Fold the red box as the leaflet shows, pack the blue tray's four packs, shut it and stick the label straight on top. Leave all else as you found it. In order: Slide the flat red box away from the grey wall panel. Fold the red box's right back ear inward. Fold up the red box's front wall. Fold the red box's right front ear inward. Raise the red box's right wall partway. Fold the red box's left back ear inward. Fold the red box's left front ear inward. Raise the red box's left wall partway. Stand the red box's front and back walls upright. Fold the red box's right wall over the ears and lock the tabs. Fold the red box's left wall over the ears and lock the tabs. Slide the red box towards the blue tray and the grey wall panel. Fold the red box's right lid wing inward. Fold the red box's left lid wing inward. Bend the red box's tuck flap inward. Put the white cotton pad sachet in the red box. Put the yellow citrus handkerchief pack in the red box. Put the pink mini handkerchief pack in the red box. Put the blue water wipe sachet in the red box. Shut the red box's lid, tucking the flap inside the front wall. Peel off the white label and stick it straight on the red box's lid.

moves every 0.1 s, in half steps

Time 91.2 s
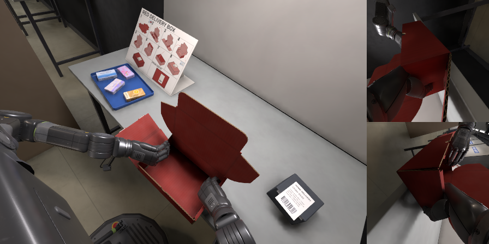C551 R545651294549574546427505569005t516539623i521560624m505559625r487559621l472559610e569612186 L498645331562543566426503567000t514462624i521450626m504449625r488451622l472451610e375624333

R500510500t498507498i500501500r500499500
R501516502504502495500t498507498m500492496
R501522502499504496500t497506498i500500499m500494498
R502528501499506496500t498506498
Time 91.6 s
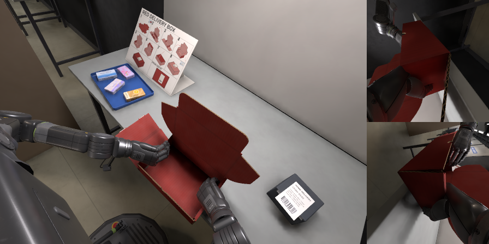C551 R544651295551573546428506570007t515537623i521560623m504557625r487559621l472559610e568613185 L498646331562543566426503567000t514462624i521450626m504449625r487450622l472451610e375624332

R502532501500504494500t499506498m500495498 Lt505465482r501504498
R504528499503498497500t502509497i500501501m500497499
R505524497508492502500i500500501l500499500
R507524496511488505500
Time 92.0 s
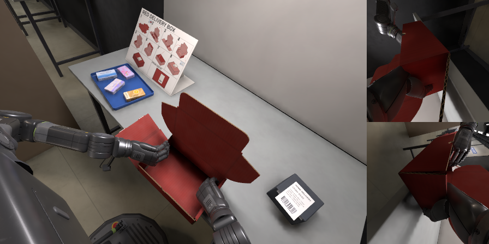C551 R544652295548574547427504569008t513535624i521560624m504556625r487558621l472558610e568614186 L498646331561544566426503567000t514462624i521450626m504449625r488450622l472451610e376624333

R510522495511488504500
R510522495512490502500
hold
R510524495508494500500
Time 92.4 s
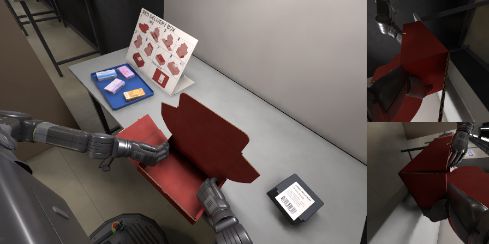C551 R544652295546574550426501567009t514533624i521559624m504555625r487558621l472558610e568612184 L497646331561544566426503567000t514462624i521450626m504449625r488450622l472451610e376624332

R510524495
hold
hold
Rt504522492i500495498m501496498r500498500 L504502507497500503500t502481493i498515494m500502499r500502499
R510522495t505534485i500489496m501493497r501497499 L503496509491498508500t500501500i500499500m500501500r500501500
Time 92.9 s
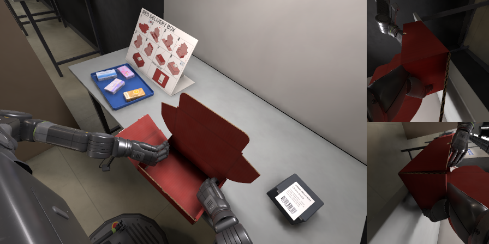C551 R544652295546574549426501568007t514534624i521557623m504555624r487557621l472558610e568612184 L497645331561545565426503567000t514462624i522450626m504449625r488450622l472451610e376624333

Rt506538480i500487494m501491495r501496499 L501490511488498511500m500499500r500499500l500499500
Rt506538480r501496499 L499490510486498512500t500501500i500498500m500498500r500498500l500498500
Ri499490496m500490496l501499500 L498488512485496514500t501501499i500498500m500497499r500498499l500497500
L499486510483496514500t501502500i500497501m500497500r500498499l500496500
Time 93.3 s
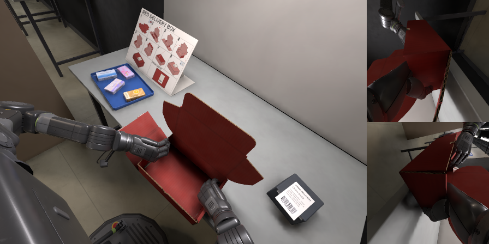C551 R545652294546574550426501567004t514537623i521555622m504555625r488555621l472558610e568612183 L497643333555556562424503565003t514465624i522448626m504447625r487447622l472448610e378619338

Rr500497499 L498480508483498516500t501507500i499487501m500491500r500490499l500490500
L500476506480500519500t501512501i500482501m500486501r501480500l500482500
R504520499 L500468506477500522500t500516500i500483499m500486500r501480499l500483500
L503464505471502527500t500517500i500483499m500485500r501485499l498481500
